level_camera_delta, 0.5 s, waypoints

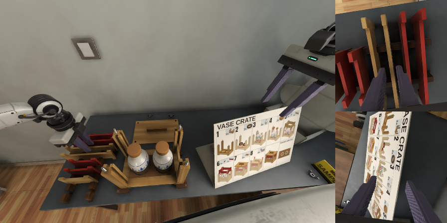R 354 252 272, 0 100 0, -27 0 96, 60. L -371 494 250, 0 100 0, -8 0 100, 22. Base. Head -12 46. Camera 580, 0 72 69, 100 0 0

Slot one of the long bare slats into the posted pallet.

R500500500 L500517501500500500500
